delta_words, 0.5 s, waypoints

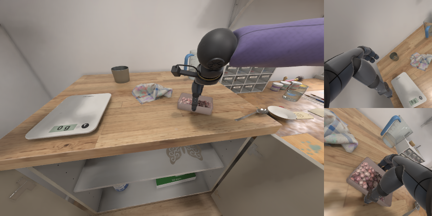R 123 208 339, 0 100 0, 33 0 94, 75, tips 17 -8 105, 26 83 107, 7 83 107. L -227 -214 290, 0 100 0, 15 0 -99, 83, tips 17 11 104, 26 -92 107, 7 -92 107. Head -9 36. Camera 235, 0 58 81, 100 0 0

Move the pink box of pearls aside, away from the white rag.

R right 24 up 24 away 8 ccw 3 close 15t500512503i500490500m500494500 L right 0 E500500
